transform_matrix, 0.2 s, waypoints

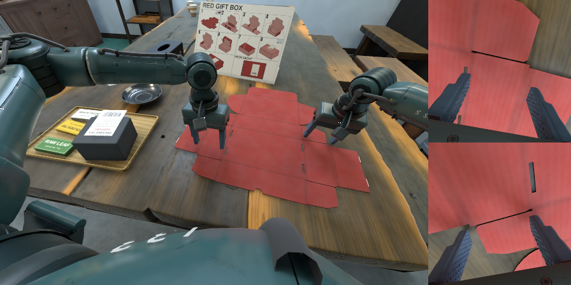R 583 -166 23, 24 7 -97, -1 100 7, 70. L 439 150 39, -1 -7 -100, -1 100 -7, 69. Base. Head 18 47. Camera 105 25 414, 65 21 -73, 31 -95 0
right matrix: -0.971 -0.008 0.239 0.583 0.009 0.998 0.069 -0.166 -0.239 0.070 -0.969 0.023; gripper: 0.070
left matrix: -1.000 -0.010 -0.008 0.439 -0.010 0.998 -0.069 0.150 0.009 -0.069 -0.998 0.039; gripper: 0.069
base: 0.000 0.000 0.000
head: 0.319 0.816

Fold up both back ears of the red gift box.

right matrix: -0.996 -0.024 0.086 0.596 -0.018 0.998 0.065 -0.169 -0.088 0.063 -0.994 0.028
left matrix: -1.000 0.005 -0.002 0.555 0.005 0.996 -0.087 0.152 0.002 -0.087 -0.996 0.045
base: -0.001 0.000 0.000
head: 0.319 0.815
